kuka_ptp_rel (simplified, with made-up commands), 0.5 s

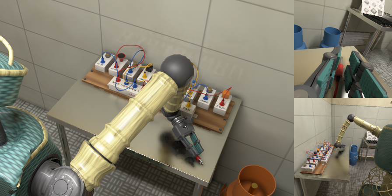R joints 117 16 8 100 -71 -91 -11, 624 -471 890, -46 -82 -33, -87 49 -1, 19. Torso joints 651. Base. Camera -319 -665 2198, 62 30 -72, 47 -88 4

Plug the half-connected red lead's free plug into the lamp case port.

PTP_REL {A1 -1.31, A2 -0.29, A3 -0.11, A4 -0.78, A5 0.03, A6 0.62, A7 0.31}
